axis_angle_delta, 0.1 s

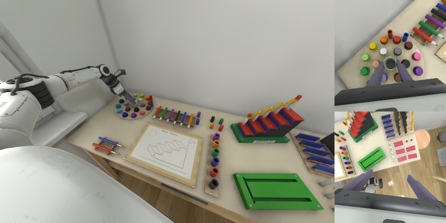R 329 -419 1107, 17 -4 -98, -26 -97 0, 128. L 569 545 802, 38 -22 -90, -50 -87 0, 45. Base. Head 29 43. Camera 143 40 1276, 64 35 -68, 48 -88 0

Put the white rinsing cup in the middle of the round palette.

right position: 0.0 0.0 0.0
left position: 0.0 0.0 -0.4; rotation: 0.60 0.59 0.54 0.1; gripper: 4.3
base: 0.0 0.0 0.0
head: -0.1 0.0
